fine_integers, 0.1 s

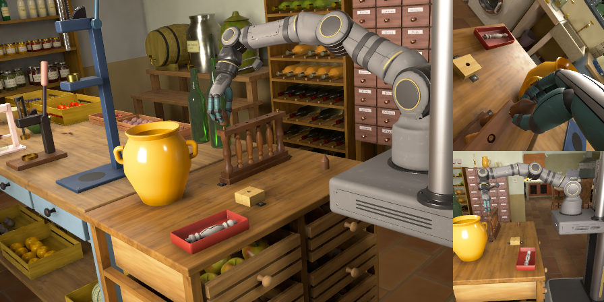R 578 113 190, 0 -5 -100, -13 99 -5, 19, tips 13 23 104, 18 55 105, 4 54 105. Base. Camera -444 978 506, 73 -62 -30, -66 -74 -10
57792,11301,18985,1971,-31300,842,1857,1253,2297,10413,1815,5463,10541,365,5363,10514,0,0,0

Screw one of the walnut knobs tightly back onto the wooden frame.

57943,11316,18631,1962,-31348,841,406,1379,3688,10020,1736,4420,10237,391,4875,10337,-10,-7,-2
